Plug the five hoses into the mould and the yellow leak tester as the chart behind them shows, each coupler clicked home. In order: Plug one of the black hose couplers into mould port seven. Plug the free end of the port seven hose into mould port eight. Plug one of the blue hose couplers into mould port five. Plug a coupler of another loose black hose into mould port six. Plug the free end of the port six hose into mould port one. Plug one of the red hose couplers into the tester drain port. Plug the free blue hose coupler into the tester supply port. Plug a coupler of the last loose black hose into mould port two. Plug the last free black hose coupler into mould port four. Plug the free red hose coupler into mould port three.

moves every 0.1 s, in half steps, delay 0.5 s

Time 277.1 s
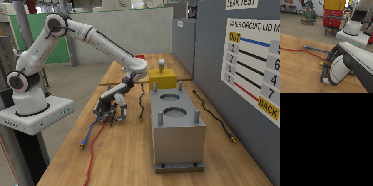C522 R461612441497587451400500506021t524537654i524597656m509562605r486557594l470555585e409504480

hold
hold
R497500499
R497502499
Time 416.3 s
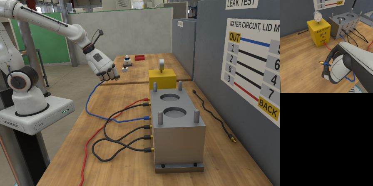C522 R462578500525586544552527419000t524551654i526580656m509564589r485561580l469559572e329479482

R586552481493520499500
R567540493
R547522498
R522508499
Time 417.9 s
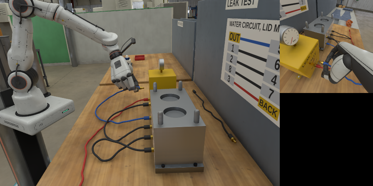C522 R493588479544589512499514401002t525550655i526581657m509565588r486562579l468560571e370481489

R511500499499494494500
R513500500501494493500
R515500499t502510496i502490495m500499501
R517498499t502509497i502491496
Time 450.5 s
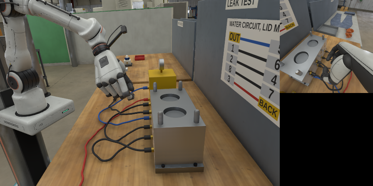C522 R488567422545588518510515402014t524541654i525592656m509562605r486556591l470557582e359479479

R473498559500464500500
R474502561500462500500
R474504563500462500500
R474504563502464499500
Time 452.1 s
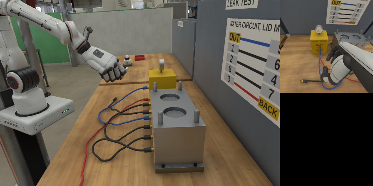C522 R463570478509589545593509463014t524542654i525592656m509562605r486557594l469556584e333479489

R485572547506474493500
R488588541504480494500
R495594527503490496500
R498588514
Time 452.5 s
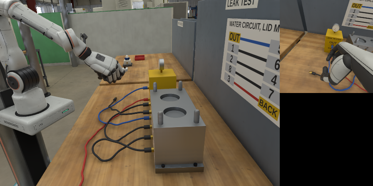C522 R459576490502589546599504486014t524542654i525592656m509562605r486557594l469556584e334479488

R499570507
R497548504
R498522501
hold
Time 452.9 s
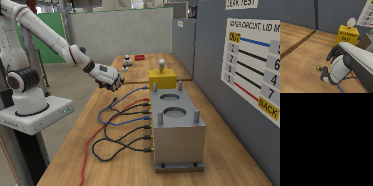C522 R456595500498588548600500505014t524542654i525592656m509562605r486557594l469556584e347478484

hold
R497500499
hold
R501500502
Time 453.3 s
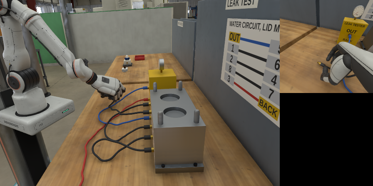C522 R457606502498587549600500504014t524542654i525592656m509562605r486557594l469556584e356478482

R509510509
R515520517500498500500
R512528521
R505528515
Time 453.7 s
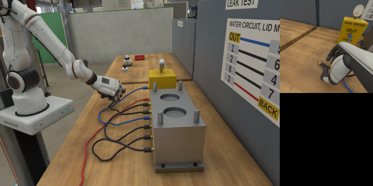C522 R457606501498587549600500504014t524542654i525592656m509562605r486557594l469556584e356478482

R499524507
R498516501l501500500
R497506499
R497502499
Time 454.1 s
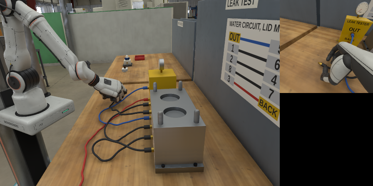C522 R459610505498587549600500505014t524542654i525592656m509562605r486557594l469556584e362479481

hold
Ri499499500
Rt500502500i499498500
Rt500504500i500495500
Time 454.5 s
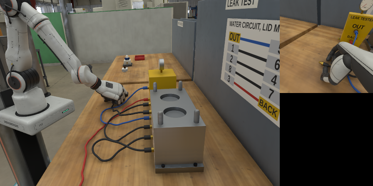C522 R460614506498587549600500505014t524542654i525592656m509562605r486557594l470556584e365480480

Rt500504500
Rt500503500i500495500
Rt500502500i501495500
Rt500502500
Rt500503500i501495500
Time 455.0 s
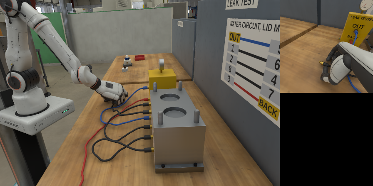C522 R460614506498587549600499505012t524543654i525591656m509562605r486557594l470556584e365480480

Rt500503500i500495500
Rt500503500i500495500
Rt500499500i500499500
Rt500507497i501493496m500500498r500500498l500500498
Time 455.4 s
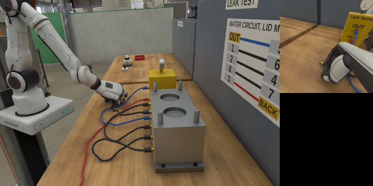C522 R459614506498587549600500505006t525546654i526585656m509562605r486557594l470556584e365480480

Rt501515493i502486492m500500495r500500496l500500496
R500496500t502517493i503484492r500500496l501500496
R502474504t501512496i502489495m500500495r500500496l501501496
R504450503t501508498i501492497m500500496r500500496l501501496
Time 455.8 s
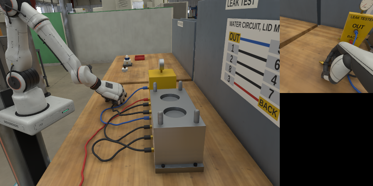C522 R459614506498587549600500505003t525548655i526582657m509562605r486557594l470556584e365480480

R501430488500504500500t502509497i502491496m500500496r500500496
R499420470501512502500t502512495i502488494m500500496r500501496l500501497
R500422434500524504500t502514494i503486493m500500496r500501496l500501497
R500430401497536508500t502516493i503485492m500500496r499501496l500501497
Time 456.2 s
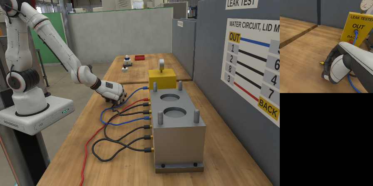C522 R460614506498587549600500505000t524550654i526580656m509562600r486557590l470556581e365480480

R502444382498544510500t503518492i504483491m500500496r499501496l500501497
R503456375498548510500t503519491i503482489m500501497
R505466369496550511500m500501497r500502498l500501498
R507470369496548511500t505520489m500502498
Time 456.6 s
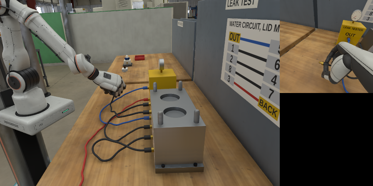C522 R460596499502587549600501495000t524550654i526580657m509562594r486558585l470558576e348478484

R507474369497546508500r500502499
R506478367497548508500
R505482369497548508500
R507484369496548506500
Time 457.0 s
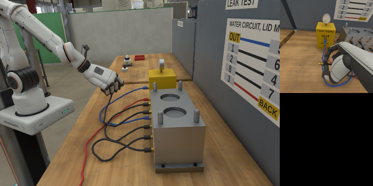C522 R461587476511588547593507464000t522550655i530578656m509563590r486558581l469559573e340478487

R508484366497548504500
R509486370497548504500
R512490366497548504500
R516492369498548501500
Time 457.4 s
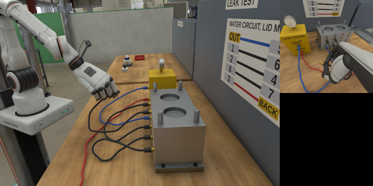C522 R463582447521589541574513434000t523550654i526579657m509564589r486560580l469559572e341478487

R521498371497548499500
R528502372497548499500
R543514385497544499500
R556524403495536498500
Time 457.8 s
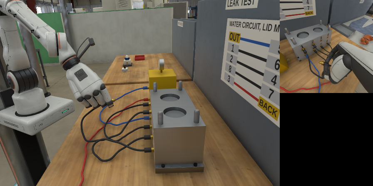C522 R466578414533589531542516411000t523550654i526579657m509564589r486560580l469559572e351478480

R567536440495524498500
R572542475
R564534494497504499500
R548518499
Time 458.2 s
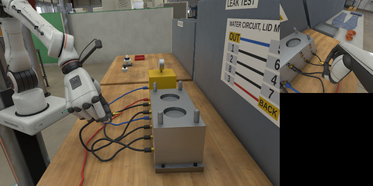C522 R474579387542589519510516402000t523550654i526579657m509564589r486560580l469559572e365481469

R525506501497502499500
Rt504518491i503484491r499501499
Rt504516492i503486492
Rt503512495i502490495m500500499r499502498l500501499
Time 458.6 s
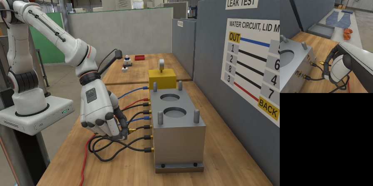C522 R488587378544589514499515401000t523550654i526579657m509564589r486560580l469559572e379488460

Rt503509496i502492496
R504500500500502500500i501492496r500501499
R512500501499504503500l501499501
R516500501500506504500
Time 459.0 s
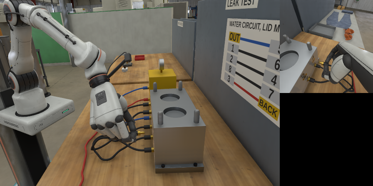C522 R492588378544589512498514401000t523550654i526579657m509564589r485561580l469559572e381489459

R516498501500506504500
R516498501t502510496i501490495m500500501
R519498502t502509496i501491495
R516498501
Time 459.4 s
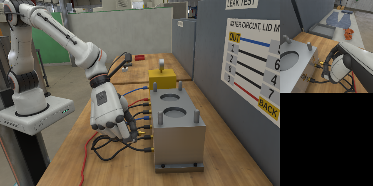C522 R493588378543589511497514401000t524550654i526580657m509564588r485562578l468560571e383490459

R511500499
R506498499
R506498499t502510496i502490494
Rt502512495i502488493
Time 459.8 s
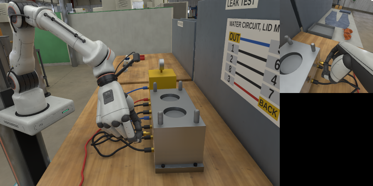C522 R497588378542590510494514401000t524550654i526580658m509564588r486562579l469559572e386492458

Rt503513494i503486492
Rt504515493i503485491
Rt504517492i503483490
Rt505519491i504482489
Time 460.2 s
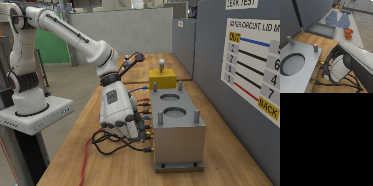C522 R499588378542590510494514401000t524550654i526580657m509564589r486562579l469559572e387493457

R498498501
R492498502
R491498500t504519491
R491498500t503517492i503483490
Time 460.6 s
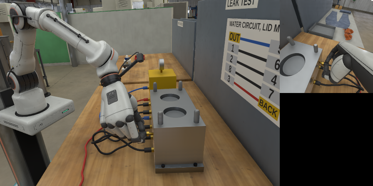C522 R499588378542590510494514401000t523551654i526580657m509564589r486562579l469559572e388493457

Rt502513494i502487493m500500499l500501500
R496496500t502508497i502491496l500501499
hold
Rl501500500
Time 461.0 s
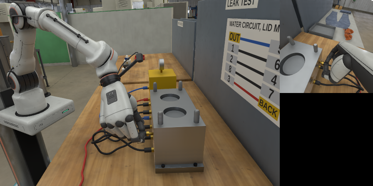C522 R498589378542590510494514401000t524551654i526579657m509564589r486562579l469559572e387492458

Rm500500501l501499501
R499498503500498500500
R499498503499496498500
R503498501
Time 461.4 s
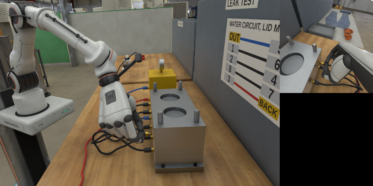C522 R497588378542590510494514401000t524550654i526580657m509564588r486562579l468560571e386492458

R507498501
R507500501
R505498502
hold
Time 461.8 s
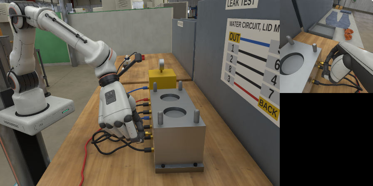C522 R498588378542590511496514401000t524550654i526580657m509564589r486562579l468559572e386492458

Rt502510496i501489494
Rt502512494i502487492
Rt503514493i503485491
Rt504519491i504481488m500500501r500499501l501500501
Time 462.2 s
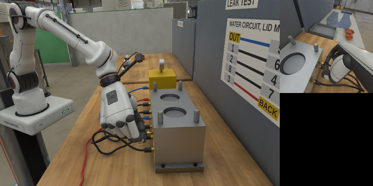C522 R499588378542590511496514401000t524550654i526580657m509564589r486562579l468559572e387492457

R500498500t505528485i506473482
R503498501500502500500t505530483i505471480
R508498503500504500500t506531482i506471479
R514498502500506500500
R519498502501506502500m500500499r500501499
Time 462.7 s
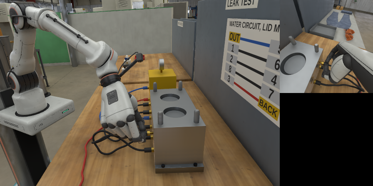C522 R499588378542590511496514401000t524551654i527580657m509564589r486562579l468559572e387493457

R521498503501506502500
R521496503
R526496503498502501500
R525498501
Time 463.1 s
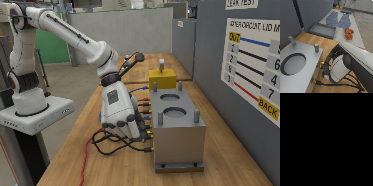C522 R500588378543590510494514401000t523551654i526579657m509564590r486561580l469559572e388493457

hold
R516500501
hold
hold
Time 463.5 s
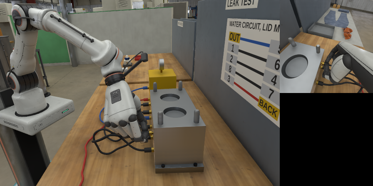C522 R501588379542590509490515402000t521551654i526580657m509564589r486562580l469559572e390494457

hold
hold
hold
R502500499499492498500
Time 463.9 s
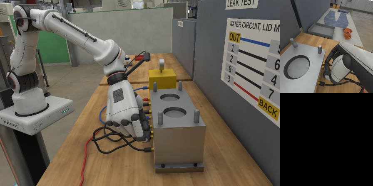C522 R503588379542590508489514402000t520552653i526580657m509564589r486562580l469559572e391495457

R490500498499486498500
R490500498499490498500
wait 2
Rt505523488i505478486
R496500502t501508497i501492496
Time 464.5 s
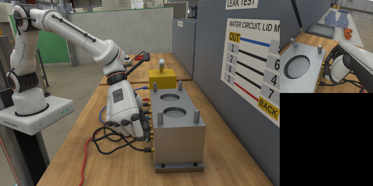C522 R503588378543590510493514401000t521551654i526580657m509564589r486562580l469559572e389494457

R498500501t500499500i500501500
R498500501
Rt500498500i500502500
R494496501t500498500i500502500
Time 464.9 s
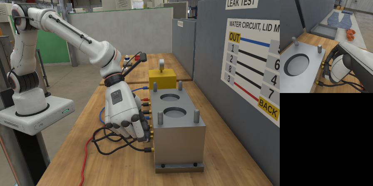C522 R502588378543590511496514401000t522551654i526579657m509564589r486562580l469559572e389494457

R488480503502498499500t500494500i499507500m500499503r500499502l500499502
R481460507t502489502i499512499m500499508r500500505l500500504
R465442501500504500500t502493500i499509499m500499508r500499506l501497507
R449434491501512502500t502497500i499504500m500500509r500495506l501499504
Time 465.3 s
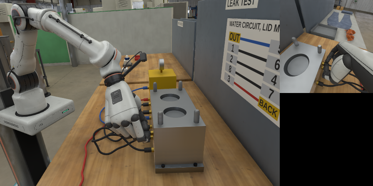C522 R502588378543590511496514401002t522549654i526581657m509564589r486562580l469559572e389494457

R432444468501534506500t501501499m500500508r500496506l501497507
R418464448500556509500i500499500m500499507r500500505
R410486432498574510500m500500503r500501505l501498504
R410502425494582511500m500500502r500500503l501500502
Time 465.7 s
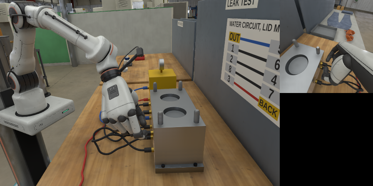C522 R498581379543590511495514401016t523540655i525592656m509563595r486561584l469558576e384490459

R410518421492586511500m500500502
R414528421486586509500r500499502
R417542422484586508500l500500501
R427554428483580506500
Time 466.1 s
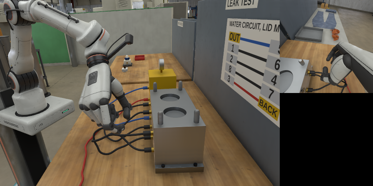C522 R481572368541591495458514410015t524541654i524592657m509562604r486558591l469555583e381489460

R434570436483570506500
R448584445484556503500
R470590465490530502500
R487590482
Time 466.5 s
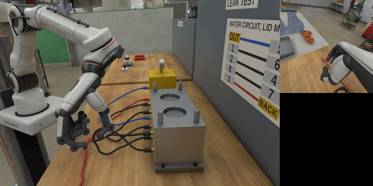C522 R462578349523591467412505453015t524541654i524592657m509562605r486557594l470556584e392499450

R497568493
R496550497
R497524499499500498500
R498506501
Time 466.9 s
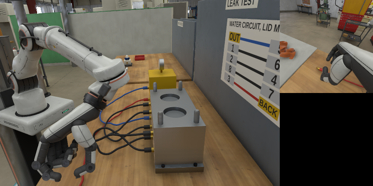C522 R451593338506588453401501490015t524541654i524592657m509562605r486557594l470555585e401512440

hold
hold
hold
hold
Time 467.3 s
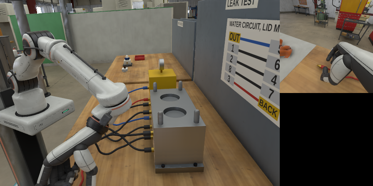C522 R450607336504588452400500491015t524541654i524592657m509562605r486557594l470555585e404520436

R498510501
R498520501
R497528495
R498528490500498500500
R497524493
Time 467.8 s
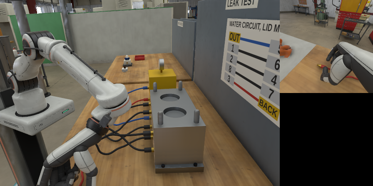C522 R450607336504588452400500491015t524541654i524592657m509562605r486557594l470555585e404520436

R497514499
hold
R499502503
hold
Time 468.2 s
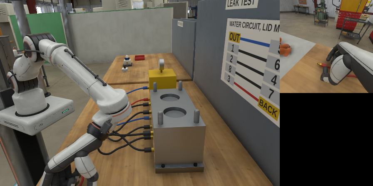C522 R450613334504588452400500491015t524541654i524592657m509562605r486557594l470555585e405523435

hold
Rt500505500i500496500
R498502501
Ri500496500
Ri501496500
Rt499502501i500496501
Ri500496501
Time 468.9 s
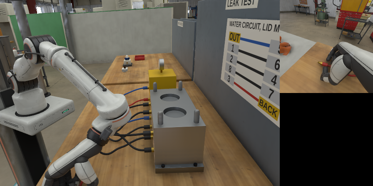C522 R450615334505587452400500491014t524541654i525592656m509562605r486557594l470555585e405523434

Rt499503500i500495500
Rt500504500i501495500
Ri501495500
Rt500502499i501497499r500500499
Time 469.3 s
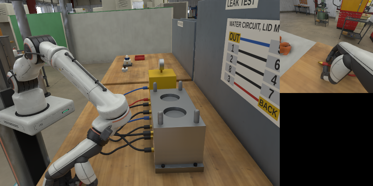C522 R450615334505588452400500491007t525546654i525587656m509562605r486557594l470555585e405523434

Rt500508496i501491495m500500496r500501496l501501497
Rt501516492i502485491m500499495r500500496l501501496
R499488503t502518491i503484490r500500496
R499466503t502519492i504483491m500500495r500500496l501501496
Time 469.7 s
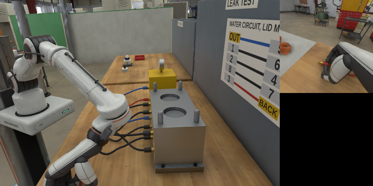C522 R450615334505587452400500491003t525548655i526582657m509562605r486557594l470555585e405523434

R502440508500496500500t502514494i503486493m500500495r500500496
R505426520503488501500t501510496i499490495r500500496l501501497
R512426539505474502500t503513493i494490494m500500496r500501496l500501497
R518436562508458503500t504515492i499487493m500500496r499501496l500500497
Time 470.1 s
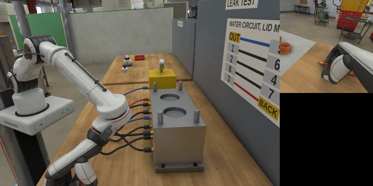C522 R450615334505588452400500491000t525549654i526580656m509562602r486557591l470556582e405523434

R524442579510446502500t504518491i502486492m500500496r499501496l500500497
R525450586510442502500t504519490i503484491m500501496r499501496l500501497
R530454592509436500500l500501497
R534456601508430498500m500502498r500502498l500501498
